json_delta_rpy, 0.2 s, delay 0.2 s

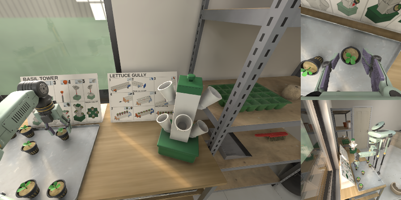R 780 280 868, 0 0 -100, 3 -100 0, 64. Base. Head -18 36. Camera 239 -27 1363, 77 -25 -59, -31 -95 0

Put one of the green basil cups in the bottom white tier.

{"arm": {"position": {"x": -0.3, "y": -1.1, "z": 16.9}, "grip": 0.46}}
